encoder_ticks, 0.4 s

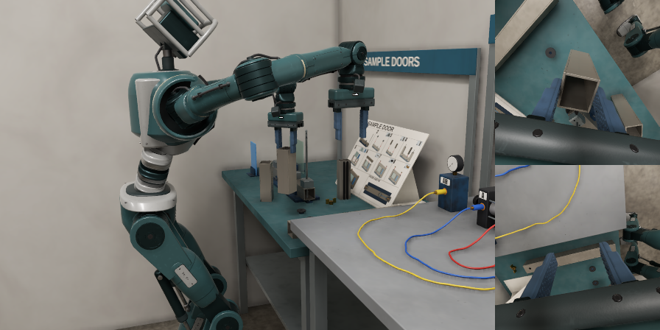R joints 125 64 -114 89 -75 98 -67, 460 -401 332, 0 0 -100, -100 0 0, 59. L joints 97 2 -91 91 -83 89 126, 386 -80 242, 0 0 -100, -61 79 0, 43. Torso joints 397. Base. Camera -104 -1542 546, 23 95 -22, 97 -25 -4
3469,2775,751,3063,1191,3165,1290,59,3153,2071,1016,3080,1104,3063,3485,43,397,0,0,2048

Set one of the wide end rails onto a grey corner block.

3470,2775,751,3064,1191,3165,1291,59,3199,2197,1074,3144,1157,3137,3238,34,397,0,0,2048
